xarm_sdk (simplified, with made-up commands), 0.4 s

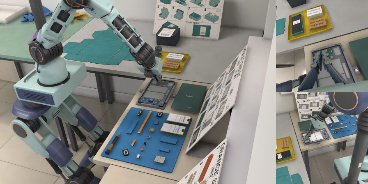R 440 253 821, -1 59 -81, 100 0 -1, 4. Base. Camera 889 -959 1642, -35 75 -57, 93 37 -8
arm.set_servo_cartesian([440.0, 253.2, 821.4, -179.6, -35.8, 89.8])
arm.set_gripper_position(23)
base.move(0.0, 0.0, 0.0)

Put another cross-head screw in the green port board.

arm.set_servo_cartesian([437.9, 198.6, 831.7, -179.5, -40.5, 89.7])
arm.set_gripper_position(34)
